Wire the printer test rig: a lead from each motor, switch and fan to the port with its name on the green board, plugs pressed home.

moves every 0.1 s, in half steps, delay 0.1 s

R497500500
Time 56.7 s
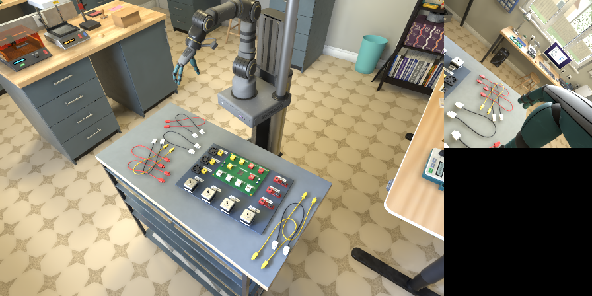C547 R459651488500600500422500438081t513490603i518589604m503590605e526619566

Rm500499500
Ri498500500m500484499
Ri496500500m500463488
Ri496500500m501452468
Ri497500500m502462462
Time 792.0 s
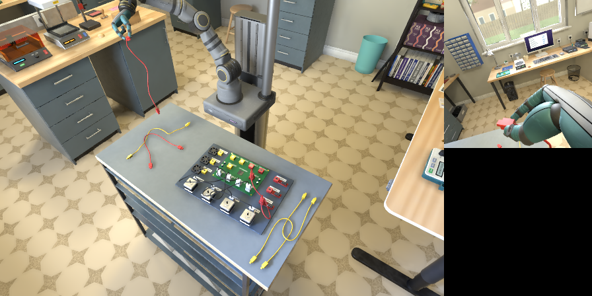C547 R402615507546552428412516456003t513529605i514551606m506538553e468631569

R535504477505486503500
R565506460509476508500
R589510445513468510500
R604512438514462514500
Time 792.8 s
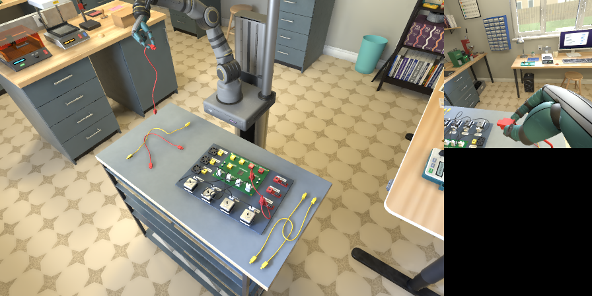C547 R430619492558567454430513430003t514529605i513551606m506538553e479625567

R613514433511458520500t501520492i503480491
R612514435511460520500t502522491i504478490
R612512435509460521500
R612512435509460521500
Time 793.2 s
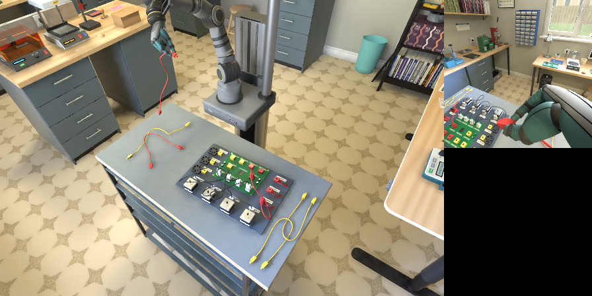C547 R450621481558577474448511415002t514529605i513550606m506538553e485623564

R612512435508460522500
R610512436505460522500
R612512437503462523500
R610512439502462524500
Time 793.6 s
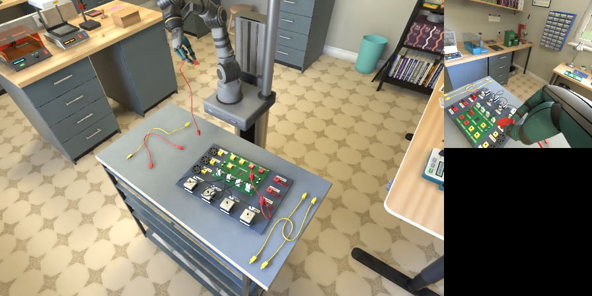C547 R473624469550586492471508405002t514529605i513550606m506538553e489621558

R608514440503462526500t500516494i503484494
R598524446500462526500t500511497i502489497
R584540455499462527500
R564558468496462527500
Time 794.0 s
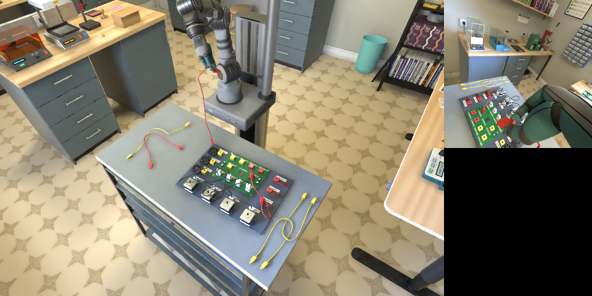C547 R489628460537593502490507401003t514529605i513551606m506538553e492620552

R546572478496464527500t500511496i502488496
R537582482494464528500t500512496i502487495
R533588483494464528500t500515495i502485494
R532594482492464528500t501517494i502484494e488502510
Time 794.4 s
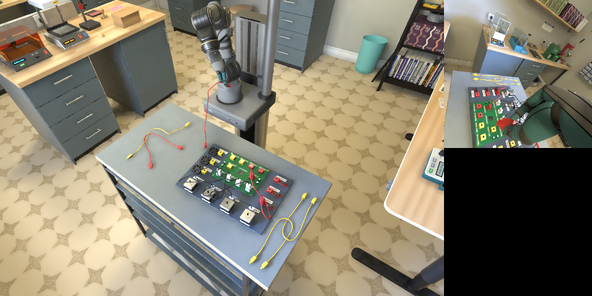C547 R497641456520598507512504401003t513529605i514550606m506538553e493620552

R528598480489466527500t501519493i503482493
R525602480487466529500t502521492i504480492
R525602477487466529500t502523491i504478491
R531600472486466527500
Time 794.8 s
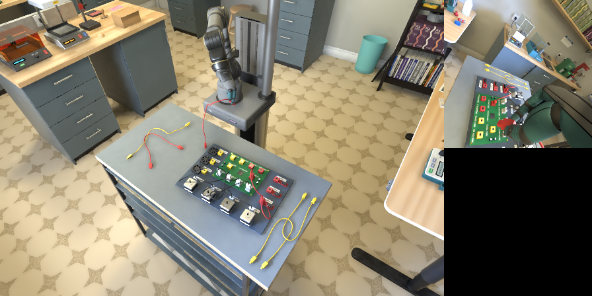C547 R503661452499600502535502406002t513529605i513550606m506538553e492620553

R536596465485466525500t502522491i504478490
R543592457482466525500
R545590451480466526500
R550584444479466525500
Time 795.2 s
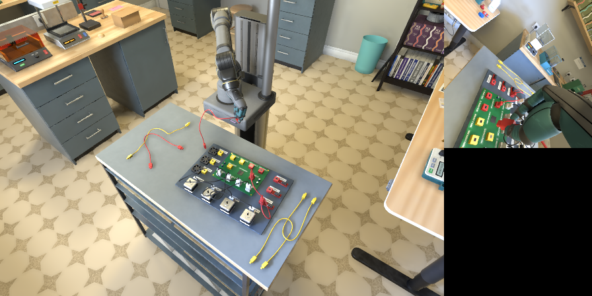C547 R510678444484598490554500416002t512529605i515550606m506538553e496620547

R553576441478468523500
R558560432475468520500
R561548427474468522500t505522491
R565538421472468520500
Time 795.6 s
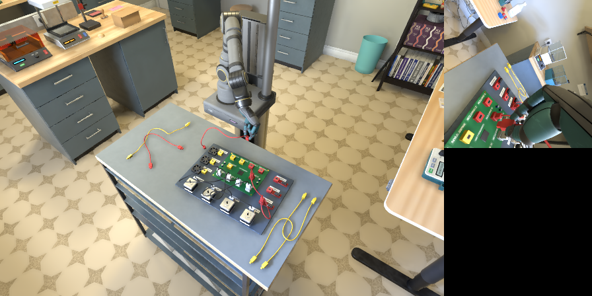C547 R518689434475593475568499427002t511530605i515550606m506538553e504621540

R563536425473470517500
R550542438479476512500
R534548457485482507500e516522450
R518546475490490503500
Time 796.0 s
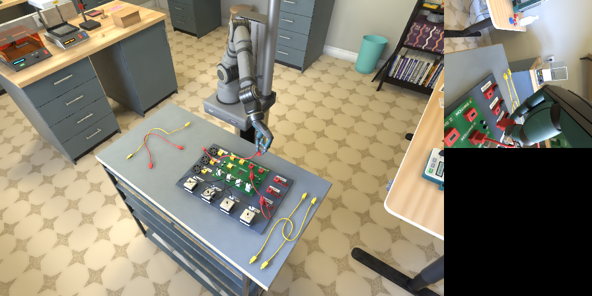C547 R529696422471586458580497440002t512529605i515550606m506538553e513625528

R507538489
R500522497t505519493i502481492
Rt505513495i501487495
Rt504511496i500489496
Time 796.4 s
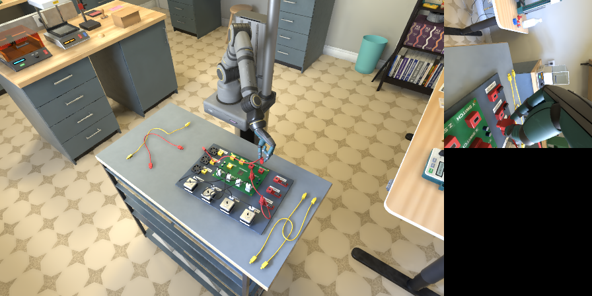C547 R530703419471584454582496442002t513529605i514550606m506538553e513627523

hold
R498498501
Rt500512497
hold
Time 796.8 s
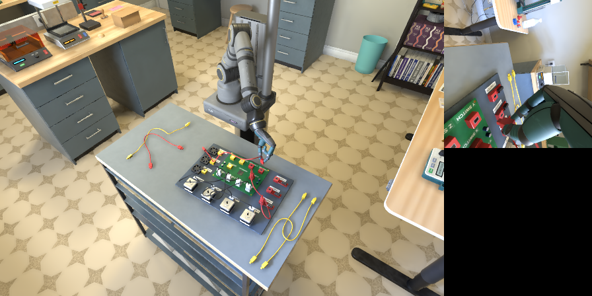C547 R531703419471584454582496442003t515529605i513550606m506538553e513627523

hold
hold
hold
Rt499512496
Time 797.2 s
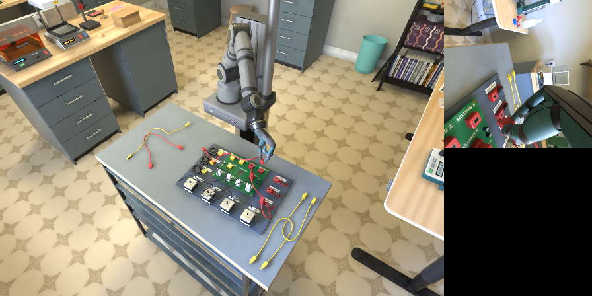C547 R531703419471584454582496442003t515529605i513550606m506538553e513627523

hold
hold
hold
hold
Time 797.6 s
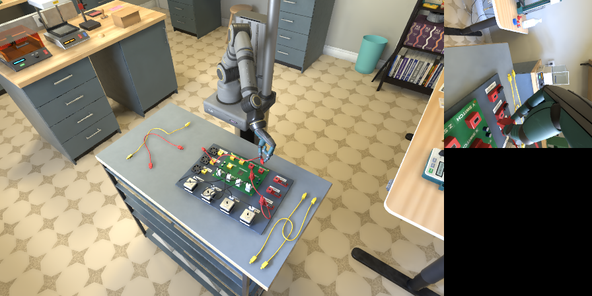C547 R531703419472584454582496443003t514529605i513551606m506538553e513627523

R498502501
R498508501501498502500t499511497
R497516503503498503500t499510497i502489497
R497524503501496504500
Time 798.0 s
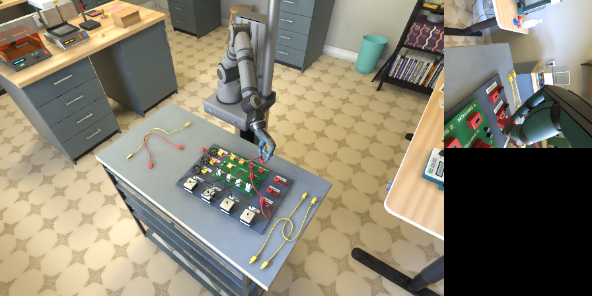C547 R531704419471584454582497443003t514529605i513551606m506538553e513627523

R495528504501496504500i502490497
R495528504499496506500
R498526504501498504500
R498524504501498504500
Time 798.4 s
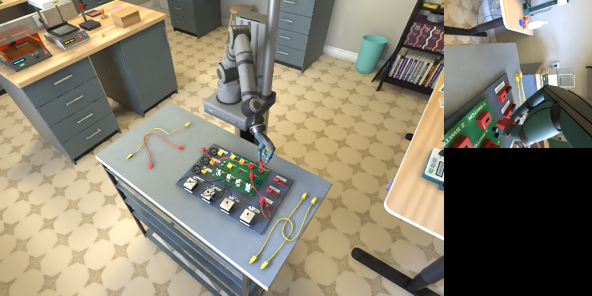C547 R530709420470583453583500445003t513529605i514551606m506538553e512628521

R497520503
R498516501
R498512501
R498510501
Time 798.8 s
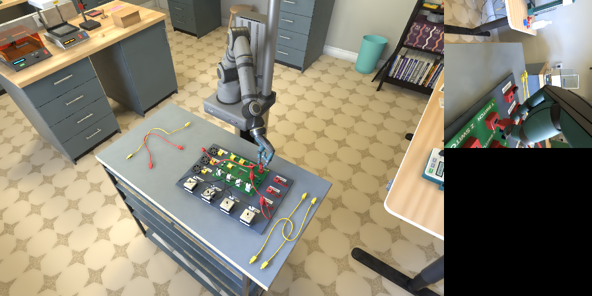C547 R530712420469583454584501445003t513529605i514551606m506538553e512629519

hold
R497504500
hold
hold
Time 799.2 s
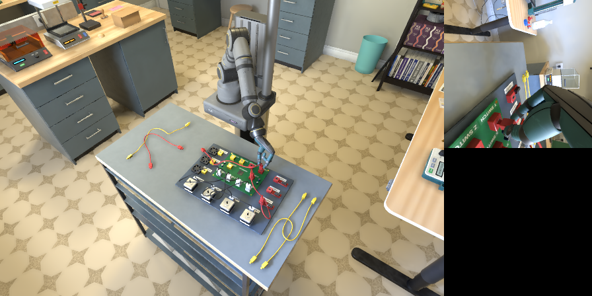C547 R530713420469583454584501445003t513529605i514551606m506538553e511629518

Ri501489496m500500501
Rt501512496i501487496
Rt502514495i502486495
Rt501510497i501490497
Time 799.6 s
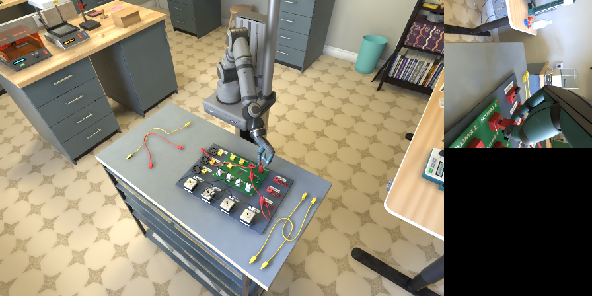C547 R530714420469583454584501445002t512529605i513551606m506538553e511629518

Rt501509497
Ri502490497
hold
hold
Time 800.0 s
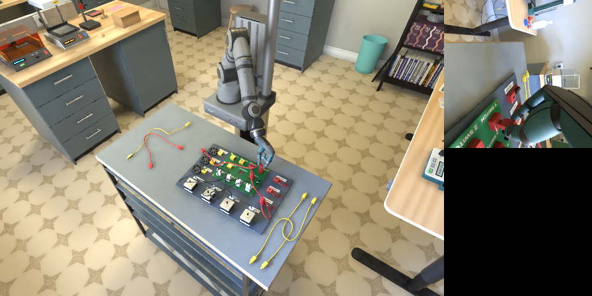C547 R530714420469583454584501445003t512529605i513551606m506538553e511629518

hold
hold
hold
hold
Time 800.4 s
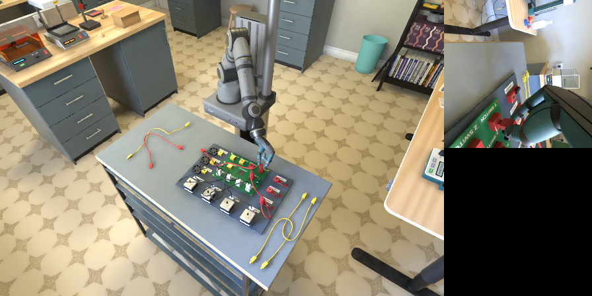C547 R530714420469583454584501445003t512529605i514551606m506538553e511629518

hold
R498498501
R498496501
R499496498
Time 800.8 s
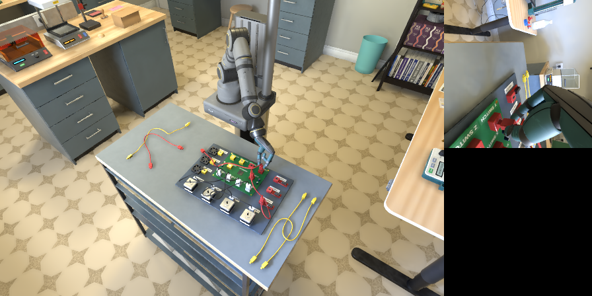C547 R530714420469583454584501445003t512529605i514551606m506538553e511629518

R500496497
R500500497
hold
R498502501
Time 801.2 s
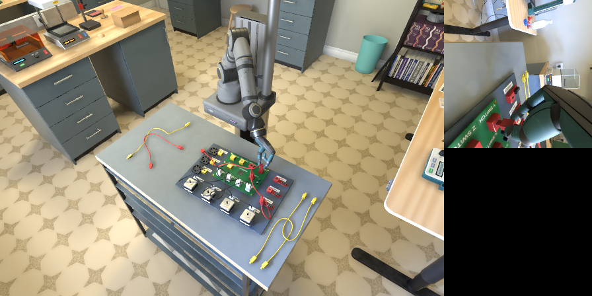C547 R531713420469583454584501445003t512529605i514551606m506538553e511629518

R498502501
hold
R497502500t503509498
Rt503510497i501489496
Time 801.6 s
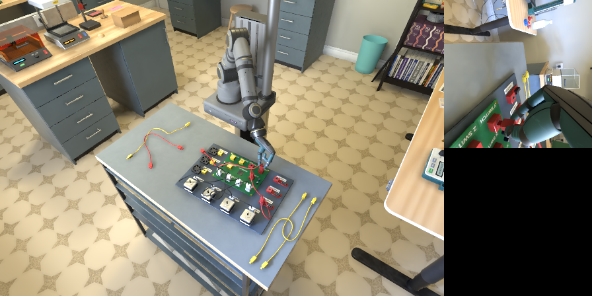C547 R531714420469583454584501445003t512529605i514551606m506538553e511629518

Rt503512497i501487496
Rt503514496i502486495m500500499
Rt503516495i503485495
Rt503518494i503482493
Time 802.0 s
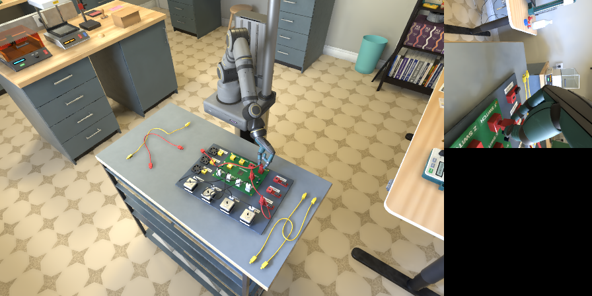C547 R531714420469583454584501445002t513529605i513551606m506538553e511629518

R497498500t503518493i503481492
R497496500
R499494498
R502496499t502513495i502487495
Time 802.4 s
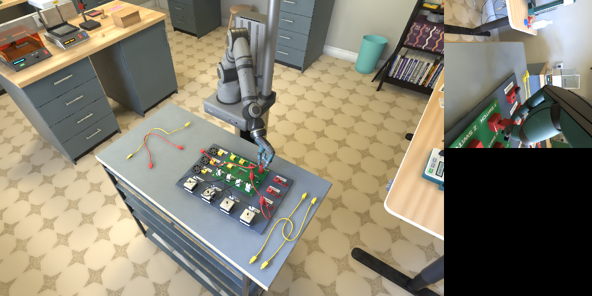C547 R531714420469583454584501445002t513529605i513550606m506538553e511629518

Rt501509497i501491497
R500502500
R497504500t501510497m500500501
R497504500
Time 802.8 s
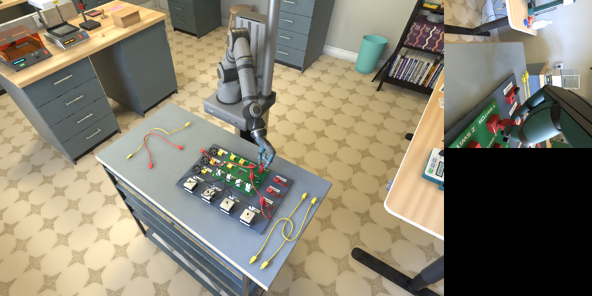C547 R531714420469583454584501445003t513528605i513550606m506538553e511629518

hold
Rt501512497i502489497
Rt501513496i502487496
Rt502515495i503485495m500500499
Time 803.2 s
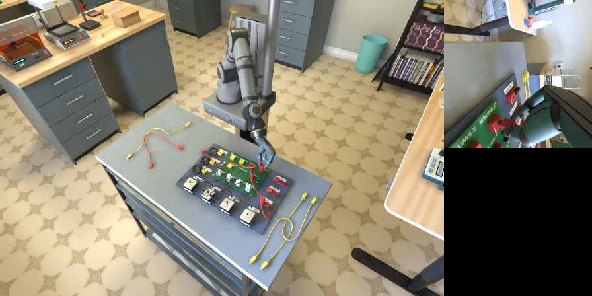C547 R531714420469583454584501445003t513529605i513551606m506538553e511630518

Rt503516495i503483494
Rt503518493i503481492
hold
R496500501
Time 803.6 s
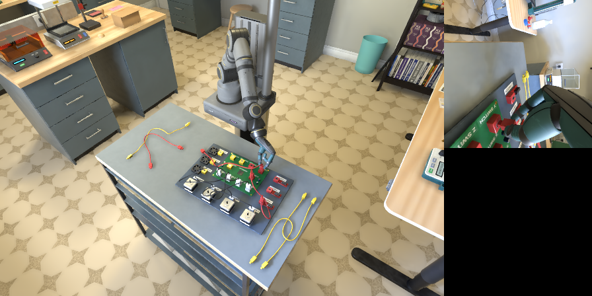C547 R531714420469583454584501445002t513529605i513550606m506538552e511630518

hold
hold
hold
R496502501
hold
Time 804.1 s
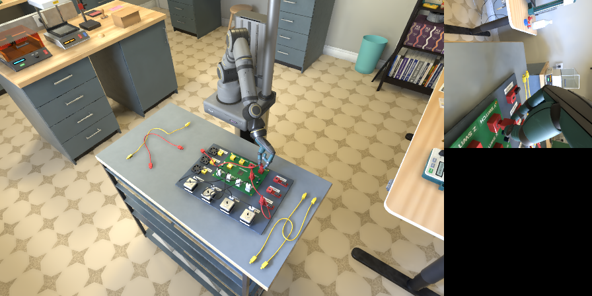C547 R531714420469583454584501445002t513529605i513550606m506538552e511629518

R497504500
hold
hold
hold
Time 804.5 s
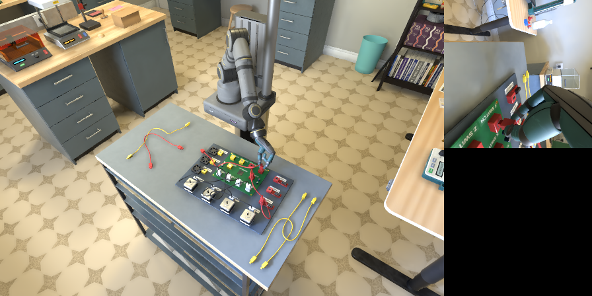C547 R531714420469583454584501445002t513529605i513550606m506538552e511630518

Rt502520493i503480492
R497504500t503521492i504480491
Ri502479491
hold
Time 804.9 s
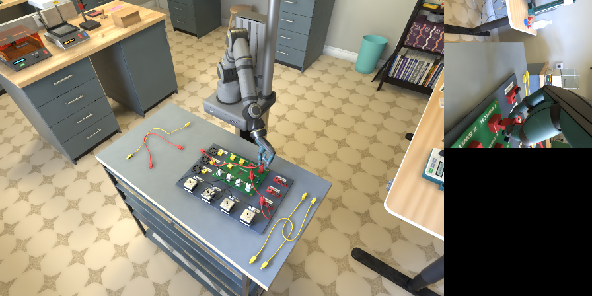C547 R531714420469583453584501445001t513530604i518550606m506538552e511630518

hold
hold
hold
R496502498509500492500t505519493i503480492
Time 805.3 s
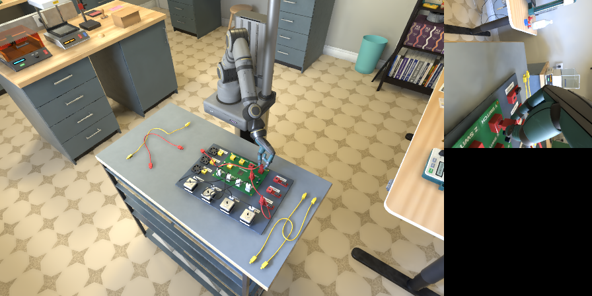C547 R531714420469583454584501445001t512530604i513551606m506537552e510630517

R495500497518500488500
R493500495527500483500
R493502495530500483500t504517494
R493502495532500482500
